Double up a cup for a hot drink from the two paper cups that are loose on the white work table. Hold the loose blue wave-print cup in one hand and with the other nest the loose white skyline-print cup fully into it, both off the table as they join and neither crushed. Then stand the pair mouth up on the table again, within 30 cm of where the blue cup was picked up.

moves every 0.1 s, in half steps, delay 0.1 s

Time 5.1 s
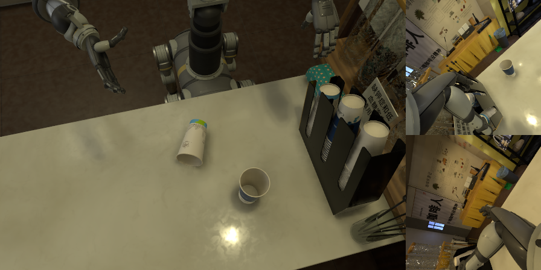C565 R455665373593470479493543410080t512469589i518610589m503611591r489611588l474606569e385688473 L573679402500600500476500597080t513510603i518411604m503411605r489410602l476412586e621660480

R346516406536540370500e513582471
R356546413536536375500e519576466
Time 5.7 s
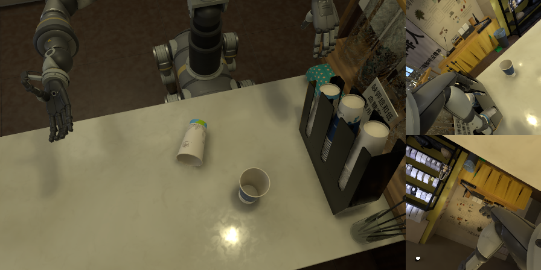C565 R407678342483430431540559430080t512469589i518610589m503611591r489611588l474606569e391713462 L573679402500600500476500597080t513510603i518411604m503411605r489410602l476412586e621660480

R497616454538514419500
R518608464537510430500
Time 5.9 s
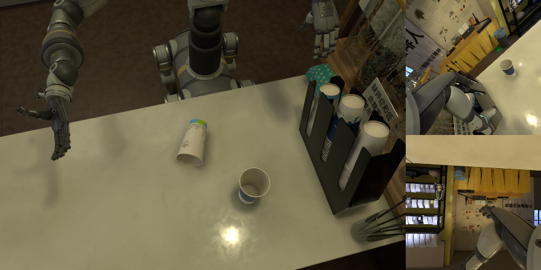C565 R402696334452459423559550436080t512469589i518610589m503611591r489611588l474606569e397720455 L573680402500600500476500597080t513510603i518411604m503411605r489410602l476412586e621660480

R532594471534506443500
R537578480529504454500
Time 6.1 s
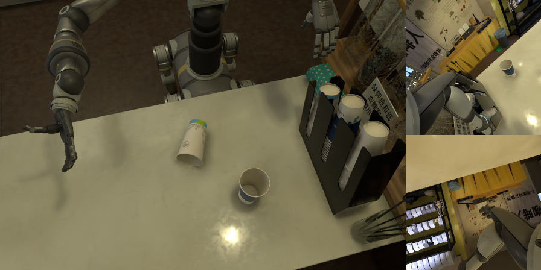C565 R405708330442483421569542441080t512469589i518610589m503611591r489611588l474606569e401723451 L573679402500600500476500597080t513510603i518411604m503411605r489410602l476412586e621660480

R534558488522502464500
R528538493517502476500
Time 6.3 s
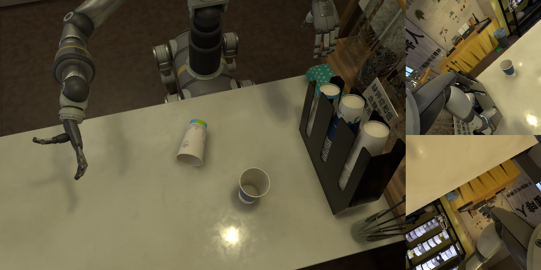C565 R409717328439501420574537444080t512469589i518610589m503611591r489611588l474606569e404724448 L573680402500600500476500597080t513510603i518411604m503411605r489410602l476412586e621660480

R516520496509500487500
R506508499
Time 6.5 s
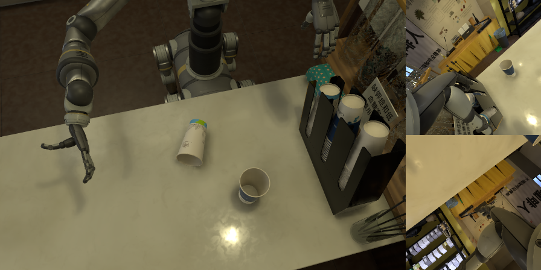C565 R411720327439509421576534445080t512469589i518610589m503611591r489611588l474606569e405725447 L573679402500600500476500597080t513510603i518411604m503411605r489410602l476412586e621660480

hold
R500500500500500500500
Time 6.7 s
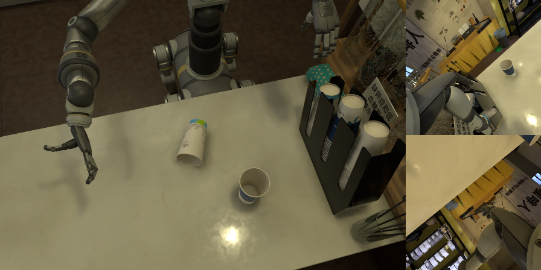C565 R412721327440511421577533446080t512469589i518610589m503611591r489611588l474606569e405725447 L573679402500600500476500597080t513510603i518411604m503411605r489410602l476412586e621660480

hold
R502500499502500499500t500501502i500499502m500498502r500497502l501498502 L498500496
R513504505507500496500t500505504i500495504m500495504r500494504l501496505 L481498485497496504500
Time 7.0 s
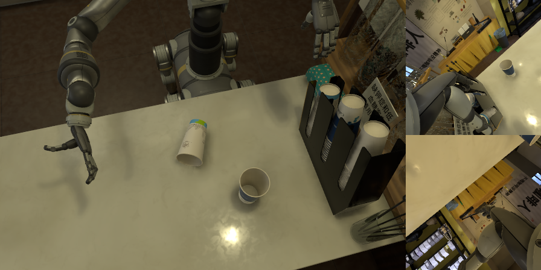C565 R412721327440511421577533446080t512469589i518610589m503611591r489611588l474606569e405725447 L573680402500600500476500597080t513510603i518411604m503411605r489410602l476412586e621660480

R529510510513500491500i500495504m500495504r500494504 L462494468493492508500
R545518514520500486500t500504503i500495504m500495504r500495504 L444492450487488511500
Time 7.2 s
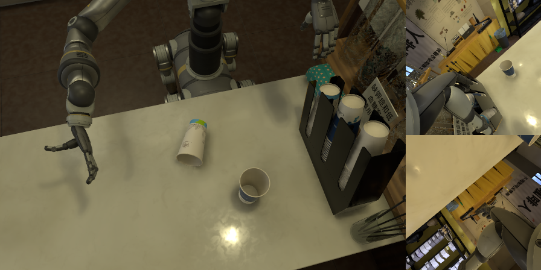C565 R414722328440515421578534447080t512471591i518607592m503608593r489607590l475603572e406725447 L571679400498600498474501596080t513510603i518411604m503411605r489410602l476412586e618660476

R555522517525498483500i500496504m500495504r500496503l501496504 L429490437487484513500
R559522520527498482500i500496503r500497503 L422490432486484516500e436484447
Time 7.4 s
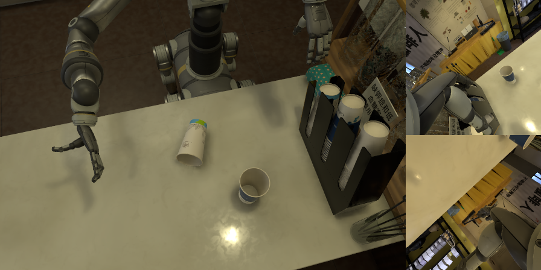C565 R418724329441522423579533449080t512473593i518605594m503605595r489605592l475602574e406725446 L566678395495600495470504595080t513510603i518411604m503411605r489410602l476412586e615659474

R559522520527498482500t500502501 L420488433486484516500
R559522520527498482500t500503502 L422488434485484514500
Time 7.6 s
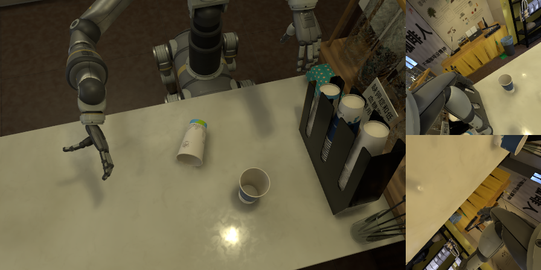C565 R425727332443534425582533453080t512474594i518603596m503603598r489603594l476599576e408725444 L557677387490599489464506593080t513510603i518411604m503411605r489410602l476412586e608658468

R558524518529500481500t500501501i500499501m500499500 L427496434483482515500
R560524517529500481500t500505503i500496502m500497501 L440520438482480518500
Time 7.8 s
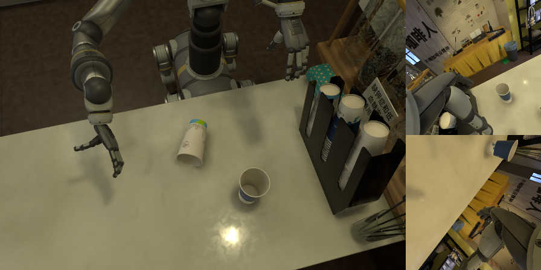C565 R431729334447545429584532457080t513475594i518601597m503602598r489602595l476599577e410725442 L548676380485597483458509590080t513510603i518411604m503411605r489410602l476412586e600657462

R560524517528498480500t500499500i500500501m500501500 L460548446480480519500e474524470
R561522519526498480500t500501500i500499500m500500501 L487576460480480519500e502538481
